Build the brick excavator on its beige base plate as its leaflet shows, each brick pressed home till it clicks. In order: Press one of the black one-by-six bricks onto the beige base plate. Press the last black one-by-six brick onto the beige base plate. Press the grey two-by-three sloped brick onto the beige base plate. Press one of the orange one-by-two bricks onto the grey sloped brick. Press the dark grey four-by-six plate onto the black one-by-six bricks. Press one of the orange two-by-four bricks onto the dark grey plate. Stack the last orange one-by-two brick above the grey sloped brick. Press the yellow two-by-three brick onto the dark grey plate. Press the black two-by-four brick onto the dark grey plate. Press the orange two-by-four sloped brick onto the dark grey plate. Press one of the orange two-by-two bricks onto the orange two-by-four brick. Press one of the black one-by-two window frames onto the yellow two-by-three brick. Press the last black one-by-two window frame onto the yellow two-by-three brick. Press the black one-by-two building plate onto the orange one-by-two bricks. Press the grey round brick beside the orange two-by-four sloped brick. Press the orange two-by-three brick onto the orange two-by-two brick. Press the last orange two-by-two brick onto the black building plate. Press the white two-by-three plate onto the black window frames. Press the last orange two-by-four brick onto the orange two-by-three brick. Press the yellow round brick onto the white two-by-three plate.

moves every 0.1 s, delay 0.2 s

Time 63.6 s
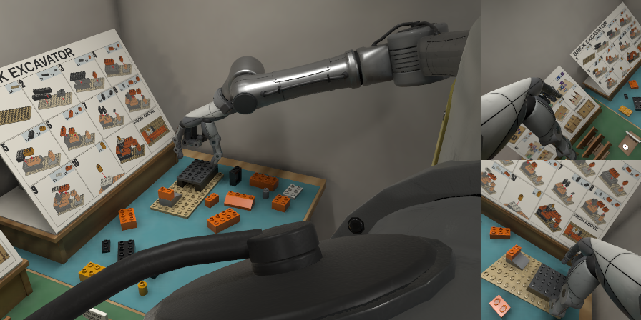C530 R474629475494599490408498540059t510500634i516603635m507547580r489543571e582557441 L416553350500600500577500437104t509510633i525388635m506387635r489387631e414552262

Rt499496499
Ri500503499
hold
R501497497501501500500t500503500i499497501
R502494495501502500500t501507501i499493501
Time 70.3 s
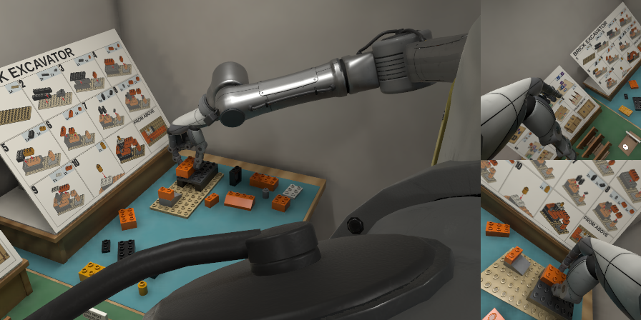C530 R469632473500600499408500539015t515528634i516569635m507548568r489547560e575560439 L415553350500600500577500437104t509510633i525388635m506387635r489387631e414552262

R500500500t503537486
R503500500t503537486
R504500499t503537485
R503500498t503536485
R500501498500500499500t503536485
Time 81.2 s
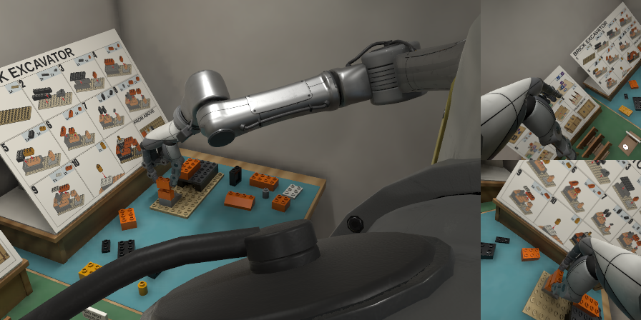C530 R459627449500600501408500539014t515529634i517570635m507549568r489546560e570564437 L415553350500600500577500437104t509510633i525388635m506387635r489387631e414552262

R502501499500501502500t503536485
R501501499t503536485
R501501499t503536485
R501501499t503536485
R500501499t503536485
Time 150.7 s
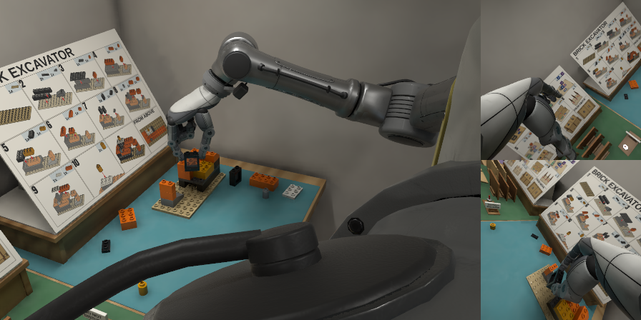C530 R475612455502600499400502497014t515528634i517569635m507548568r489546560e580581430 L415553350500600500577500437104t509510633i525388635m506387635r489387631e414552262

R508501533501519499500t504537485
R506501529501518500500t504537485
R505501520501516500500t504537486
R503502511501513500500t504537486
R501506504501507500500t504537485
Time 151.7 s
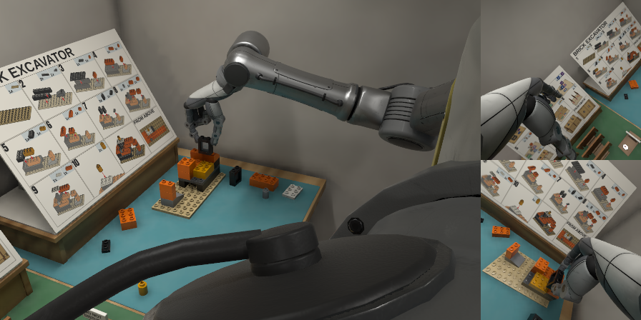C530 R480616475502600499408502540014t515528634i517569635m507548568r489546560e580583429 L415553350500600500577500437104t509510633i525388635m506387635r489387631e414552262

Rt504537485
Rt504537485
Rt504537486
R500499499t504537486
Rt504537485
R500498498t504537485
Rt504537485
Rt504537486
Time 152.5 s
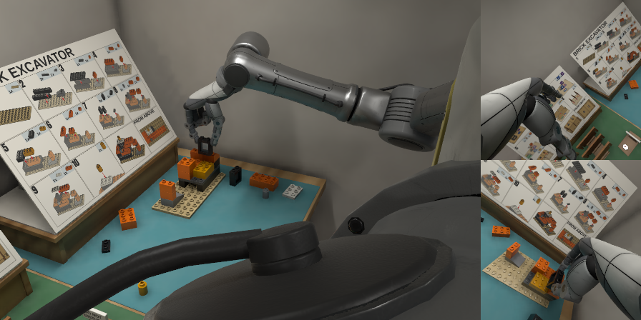C530 R479616475502600499408502539014t515528634i517569635m507548568r489546560e579583429 L415553350500600500577500437104t509510633i525388635m506387635r489387631e414552262

Rt503537486
Rt503537485
Rt503537485
Rt503537485
Rt503537486
R501501499t503537486
R500506500500501499500t503537485
R500510500t503537485
R501510500t503537485
R502509500t503537486
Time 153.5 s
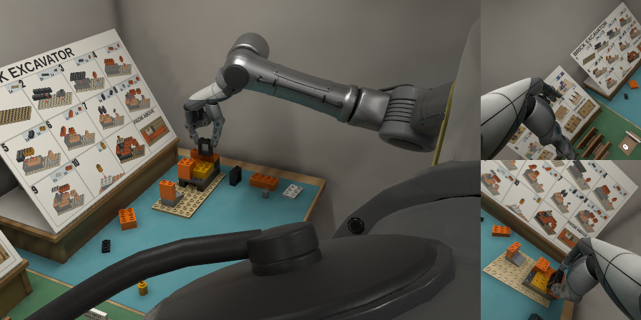C530 R479618475503600499408503540014t515528634i517569635m507548568r489546560e579584428 L416553350500600500577500437104t509510633i525388635m506387635r489387631e414552262

R501505500t503537486
R500502499t503537485
R500502499t503537485
Rt503537485
R499500499t503537486
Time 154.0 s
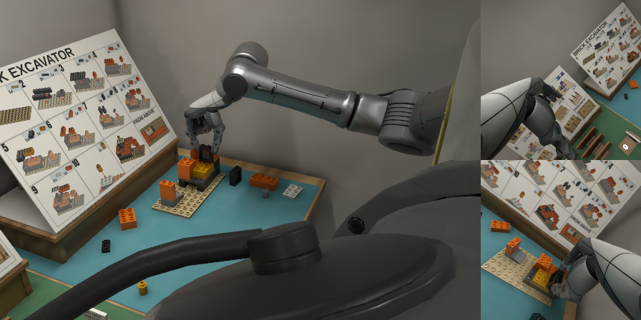C530 R479622475503600499409503540014t515528634i517569635m507548568r489546560e579585427 L416553350500600500577500437104t509510633i525388635m506387635r489387631e414552262

Rt503537486
R502499500t503537485
Rt503537485
R502500498t503537486
R501500497t503537486
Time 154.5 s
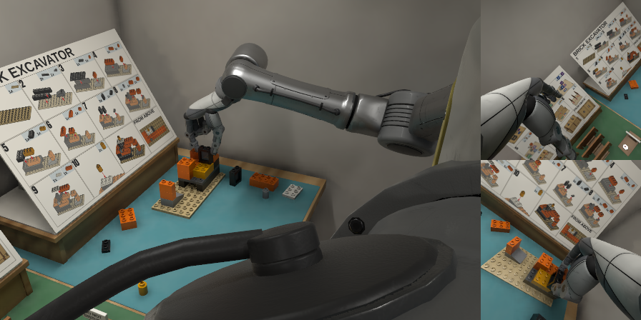C530 R479623476503600499408503540014t515528634i517569635m507548568r489546560e579585427 L415553350500600500577500437104t509510633i525388635m506387635r489387631e414552262

R500501498t503536486
R500502499t503536486
R500504499t503537485
R501506499t503537485
R501508499t503537485
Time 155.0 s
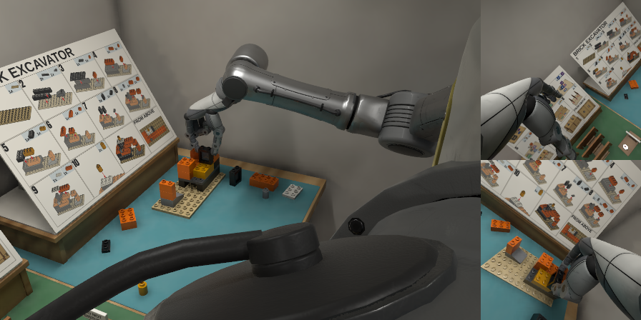C530 R479623475503600499409503540014t515528634i517569635m507548568r489546560e579585427 L416553350500600500577500437104t509510633i525388635m506387635r489387631e414552262

R501507500t503536486
R501507499t503537485
Rt503537485
Rt503537485
Rt503537485
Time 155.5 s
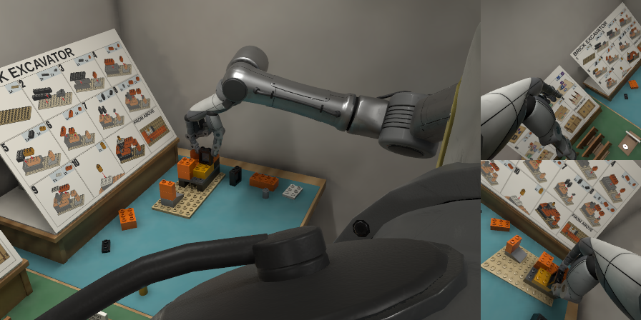C530 R479624475503600499408503540014t515528634i517569635m507548568r489546560e578586427 L416553349500600500577500437104t509510633i525388635m506387635r489387631e414552262

R501505499t501521494i503479493
R501502499t500502500i500498500
R501500499t500499500i500501500
R501499499
R501495499t500500499
R501488499i500501500
R501484499500502500500t499497500i500504500
R501486498500505501500t499493500i500509500m500499505r500498505
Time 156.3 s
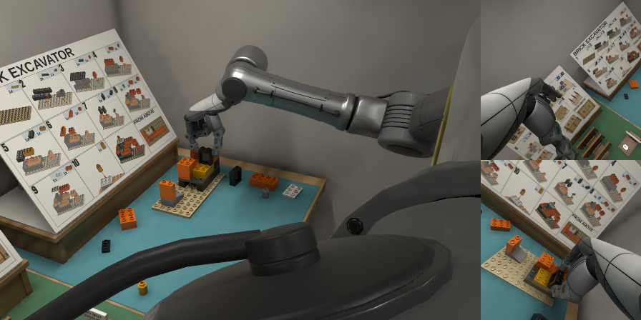C530 R479622475503600499409503540018t515526634i516572636m507548568r489546560e579585427 L415553350500600500577500437104t509510633i525388635m506387635r489387631e414552262

R502490498501510501500t498492501i500511500m500498508
R504494499501514502500t499493500i500509500m500498508r500499507
R506495499501517502500t499497500m500500507r500499506
R507497498501518502500r500499506
R507498498502519502500m500501503
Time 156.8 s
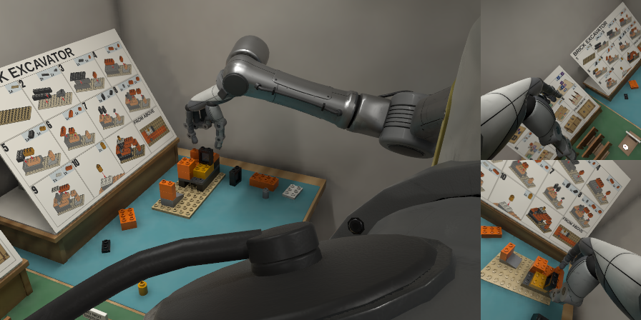C530 R480618475501600499417501555031t513517634i516584636m507546576r489544566e580587426 L415553350500600500577500437104t509510633i525388635m506387635r489387631e414552262

R508499497502519502500
R508499498503518501500
R507499498503518501500
R508500497502518501500
R508500497502518501500
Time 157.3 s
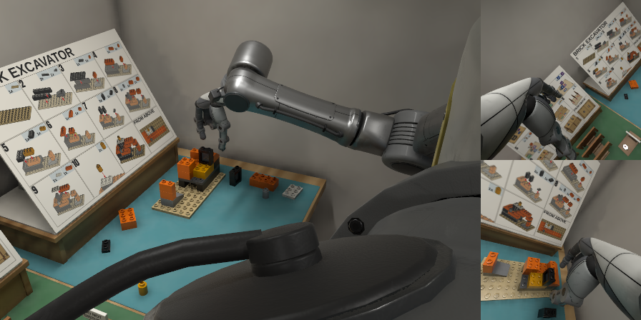C530 R484617475497600503440496580033t513517634i516585636m507547580r489543571e579594420 L416553350500600500577500437104t509510633i525388635m506387635r489387631e414552262

R508501498503518500500
R508502498503519500500
R508502497503519500500
R507502497503518500500
R507502498503518499500
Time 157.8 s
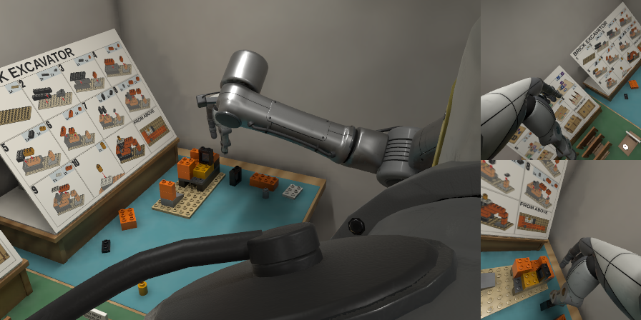C530 R488617474497600508472491595033t513517634i516585636m507547580r489543571e575599414 L415553350500600500577500437104t509510633i525388635m506387635r489387631e414552262

R508503498502518499500
R508504498502518500500
R507504498503519499500
R506505497503519499500
R506506498503518499500
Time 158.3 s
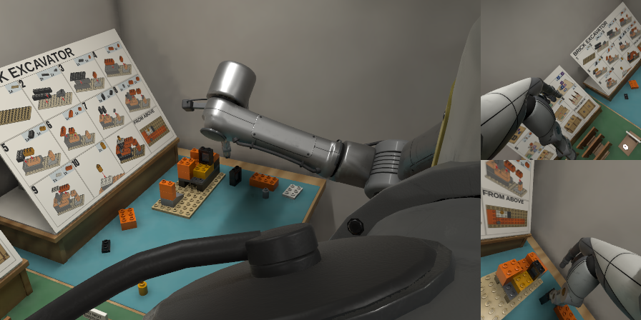C530 R493619474500599513505487599033t513517634i516585636m507547580r489543571e568603410 L415553350500600500577500437104t509510633i525388635m506387635r489387631e414552262

R507508498503518498500e483499495
R506509498502519498500e481497496
R505509499502517499500
R504510499502515499500
R503511499502511499500
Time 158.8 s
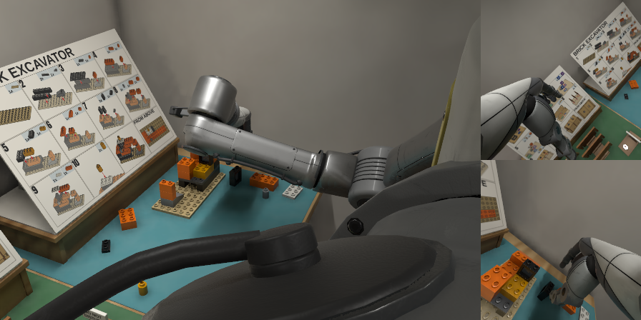C530 R496623473507598517538482591033t513517634i516585636m507547580r489543571e560603406 L415553350500600500577500437104t509510633i525388635m506387635r489387631e414552262

R501509499501507499500
R501508499500504499500
R501505500
R501503500
hold
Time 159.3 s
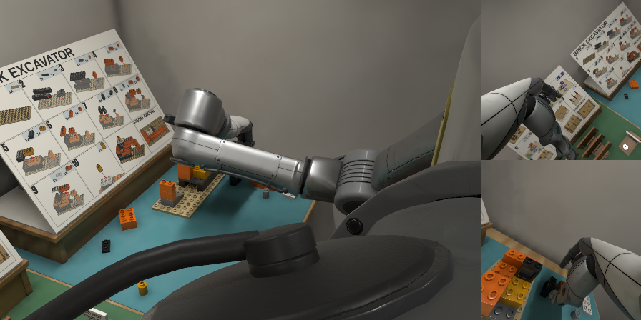C530 R497629473511598517551479583033t513517634i516585636m507547580r489543571e555603404 L415553350500600500577500437104t509510633i525388635m506387635r489387631e414552262

R501500499
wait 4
R501499500
hold
hold
R502505500t500501500i500498500
R503511500500501500500t501504500i500495500
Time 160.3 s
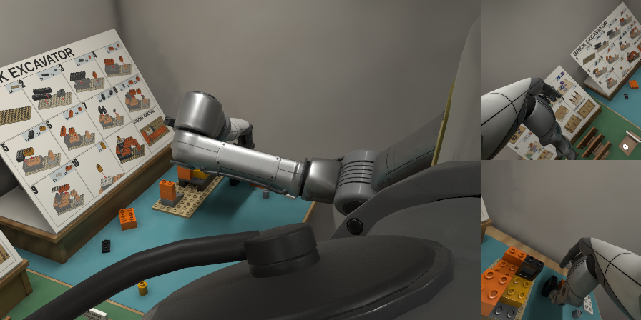C530 R497630473511598517551479583033t513517634i516585636m507547580r489543571e555603404 L415553350500600500577500437104t509510633i525388635m506387635r489387631e414552262

R502512499i500495500
R501510499t501504500i500495500
R501507499t501503500i500494500
R501504499t501503500
R501502499t501503500i500494500
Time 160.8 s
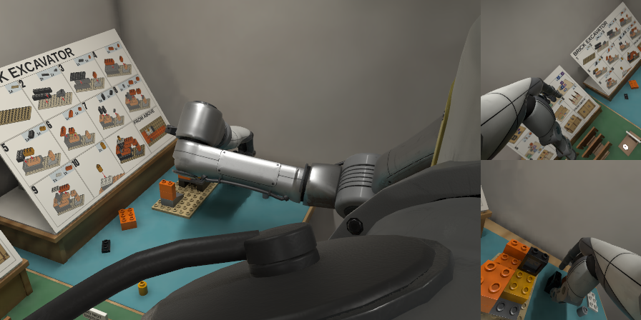C530 R497635473511598517552479583025t514522634i516578636m507547580r489543571e556604402 L415553350500600500577500437104t509510633i525388635m506387635r489387631e414552262

Rt501503500i500494500
Rt501503501i500494500
Rt500503501i500494500
Rt500499500i500498499
Rt501514496i502485495m500500499r500500499
